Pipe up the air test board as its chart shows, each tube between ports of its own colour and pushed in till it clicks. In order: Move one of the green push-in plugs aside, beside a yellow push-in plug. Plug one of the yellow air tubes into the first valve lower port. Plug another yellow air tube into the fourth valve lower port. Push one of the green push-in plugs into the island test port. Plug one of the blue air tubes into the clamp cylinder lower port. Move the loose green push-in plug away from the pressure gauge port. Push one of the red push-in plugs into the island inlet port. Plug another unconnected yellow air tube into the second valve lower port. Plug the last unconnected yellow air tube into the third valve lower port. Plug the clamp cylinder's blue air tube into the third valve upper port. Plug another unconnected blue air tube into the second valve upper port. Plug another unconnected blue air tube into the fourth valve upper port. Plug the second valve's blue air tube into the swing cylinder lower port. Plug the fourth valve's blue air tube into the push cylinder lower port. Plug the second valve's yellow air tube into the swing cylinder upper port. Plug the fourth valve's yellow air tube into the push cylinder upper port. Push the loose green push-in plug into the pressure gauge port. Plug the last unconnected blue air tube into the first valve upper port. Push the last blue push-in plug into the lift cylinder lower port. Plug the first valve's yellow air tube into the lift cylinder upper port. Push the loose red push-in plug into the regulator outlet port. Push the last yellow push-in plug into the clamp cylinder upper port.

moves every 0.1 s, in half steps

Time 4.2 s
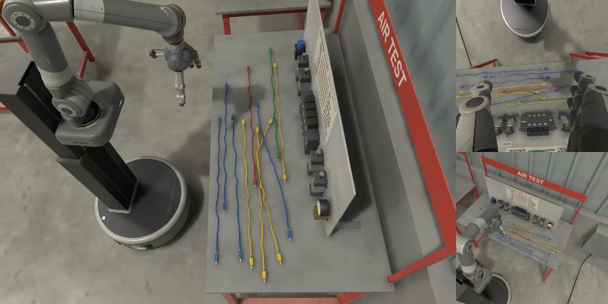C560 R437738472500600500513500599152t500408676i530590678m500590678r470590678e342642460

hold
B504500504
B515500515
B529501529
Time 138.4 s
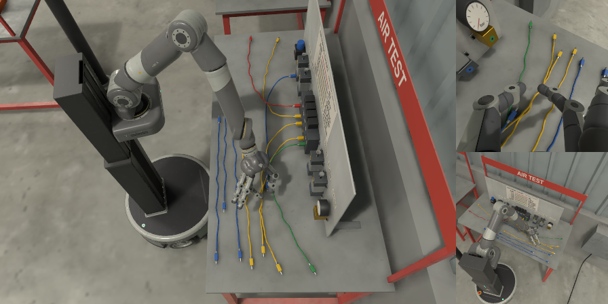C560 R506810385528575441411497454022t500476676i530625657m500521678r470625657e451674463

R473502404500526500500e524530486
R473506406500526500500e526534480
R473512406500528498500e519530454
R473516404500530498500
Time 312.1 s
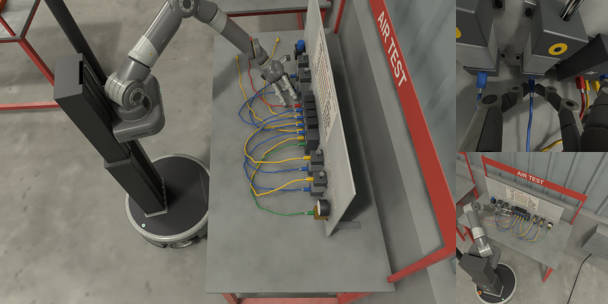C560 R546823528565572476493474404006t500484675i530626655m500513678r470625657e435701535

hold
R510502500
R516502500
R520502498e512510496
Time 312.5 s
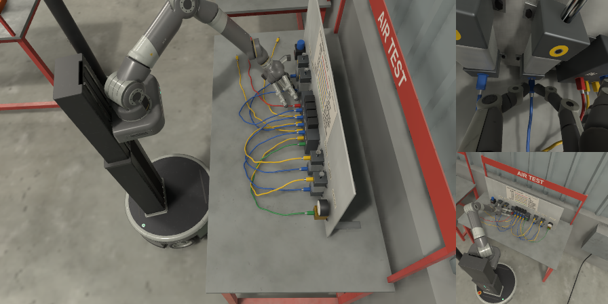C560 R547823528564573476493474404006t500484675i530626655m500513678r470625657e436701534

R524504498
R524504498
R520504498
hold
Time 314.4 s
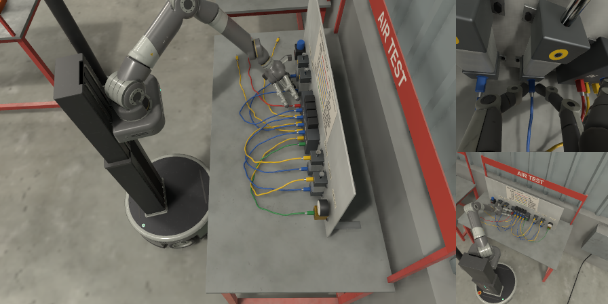C560 R548823528565572476493474404011t500482675i530626655m500516679r470625657e436701535

R502498500t500497500m500502499
R498494500t500496500m500503500
R488484500500496500500t500497500
R474472504502492500500t500499500m500503500r500501499
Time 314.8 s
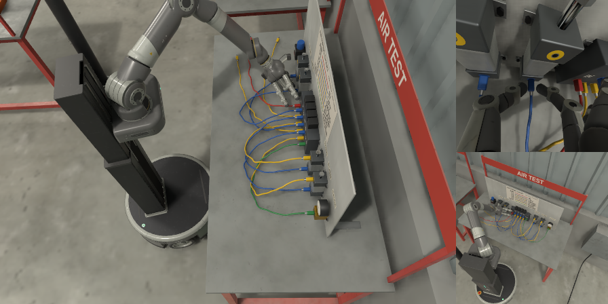C560 R546821528565572478495474403017t500478675i530626655m500519678r470624658e434700535

R454466513504488500500t500499501i500499501
R440466521504484500500m500502500
R434474527504482500500t500499501
R432484529504480502500i500499501
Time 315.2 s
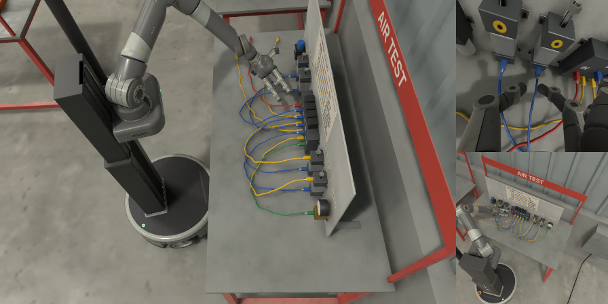C560 R532814534567573489508478403020t500477676i530625656m500521678r470623658e418695543

R428490533504478502500t500499500e397522555
R422494539504476500500e391530551
R419494547506474500500e393534543
R417498551506472502500e402532531
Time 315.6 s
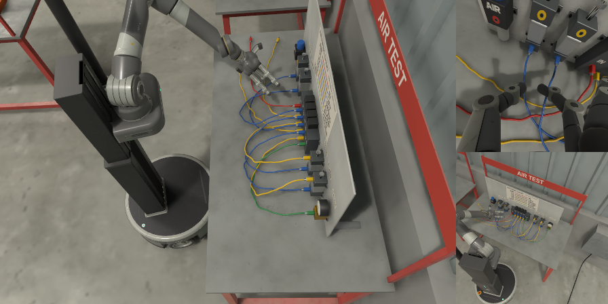C560 R517813542567574503525482405021t500477676i530625657m500521678r470623658e394701554

R419502553506470502500e414524519
R423504557508470502500e428516511
R433504565508468502500
R453506575508466504500
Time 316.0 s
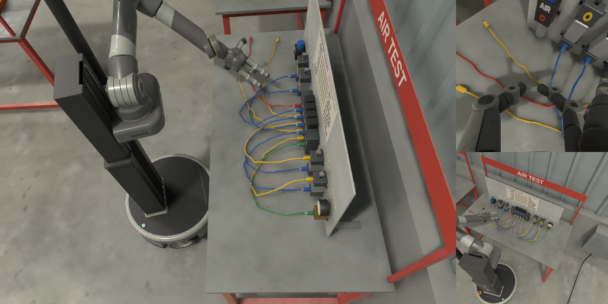C560 R498813558562574525550488414021t500477676i530625657m500521678r470623658e377705557

R473508584506466504500
R491512592506464506500e530494498
R503512594508464508500e556486495
R513510592506468508500
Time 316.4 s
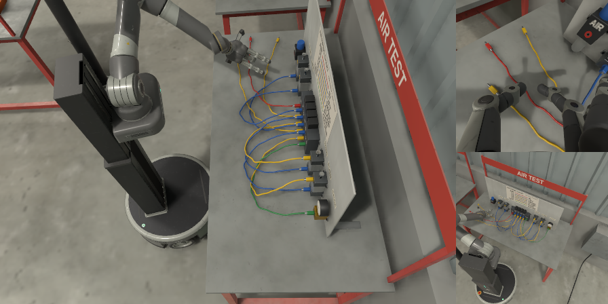C560 R497815579550575544571494430021t500477676i530625657m500521678r470623658e382705557

R527508590504472506500
R545508587504478504500
R563508577504484504500
R575506569502488504500
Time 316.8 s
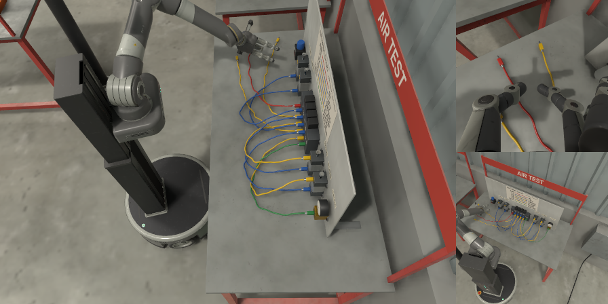C560 R507817598540576552581498442021t500477676i530625657m500521678r470623658e397708557

R581506563502492502500e576544495
R581508561502494500500e572554495
R577510557502494500500e572552489
R571512551502496500500e570556487
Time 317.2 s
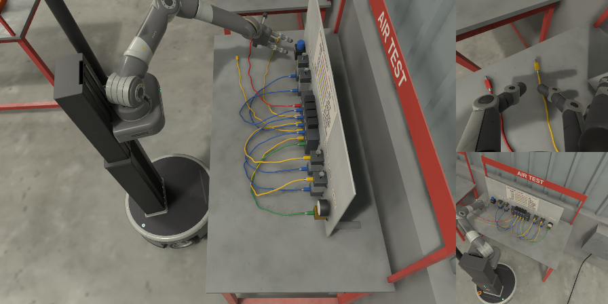C560 R524820612536576554584499446021t500477676i530625657m500521678r470623658e413719555

R560518539502496500500
R540522524502494500500
R524520514502496500500
R512510504
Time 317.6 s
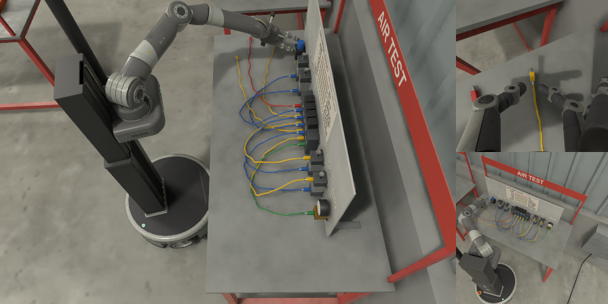C560 R532824617533576556586500450021t500477676i530625657m500521678r470623658e424729552

hold
R500500498502500500500
hold
hold
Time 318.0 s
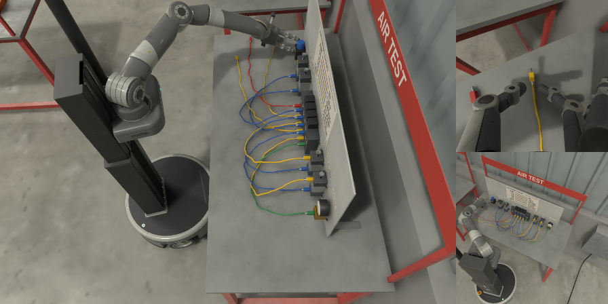C560 R532824617533576557586500450021t500477676i530625657m500521678r470623658e424729551

hold
R508508510
R514518522
R518526526500498500500
